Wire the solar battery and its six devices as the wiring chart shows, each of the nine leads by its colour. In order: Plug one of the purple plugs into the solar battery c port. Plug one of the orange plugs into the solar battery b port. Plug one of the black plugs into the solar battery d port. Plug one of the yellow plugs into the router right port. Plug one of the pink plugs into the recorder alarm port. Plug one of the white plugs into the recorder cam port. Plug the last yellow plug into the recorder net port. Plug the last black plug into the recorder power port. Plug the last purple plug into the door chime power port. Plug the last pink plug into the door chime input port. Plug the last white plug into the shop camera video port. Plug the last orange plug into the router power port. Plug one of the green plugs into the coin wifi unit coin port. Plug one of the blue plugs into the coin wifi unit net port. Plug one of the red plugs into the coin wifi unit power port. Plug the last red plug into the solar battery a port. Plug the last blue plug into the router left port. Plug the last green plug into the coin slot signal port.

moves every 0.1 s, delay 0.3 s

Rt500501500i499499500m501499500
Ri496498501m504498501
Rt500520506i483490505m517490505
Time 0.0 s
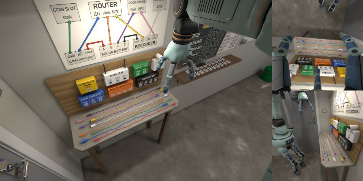C544 R533574346501600500400501495142t500418647i571541647m429541647e547510260 E497544

Rt500525507i483490505m517490505
Rt500525506i483490504m517490504
Rt500529501i483490502m517490502
Rt500532497i483490501m517490501
Rt500532494i483490500m517490500
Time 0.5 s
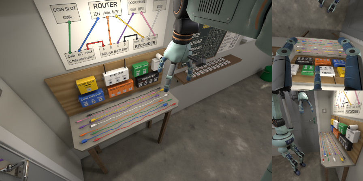C544 R533574346501600500400501495116t500435652i558533651m442533651e547510260 E497544

Rt500530489i483490498m517490498
Rt500529486i483490497m517490497
Rt500527483i486492496m514492496
Rt500524480i490494496m510494496
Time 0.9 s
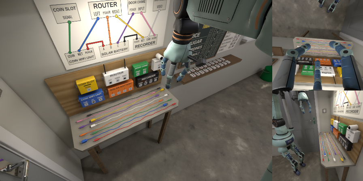C544 R533574346501600500400501495060t500473651i538522653m462522653e547510260 E497544

Rt500520480i494497497m506497497
Rt500516481
R500503500t500512479
R500509500t500507489e500509500
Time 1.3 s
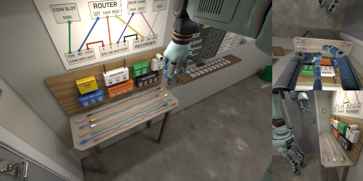C544 R533574346501600500400501495020t500509631i520511649m480511649e547510260 E497544

R500517499t500502494e500519500
R500522498t500500496e500525500
R500524499500500500500e500524500
R500524501t500500496e500522501
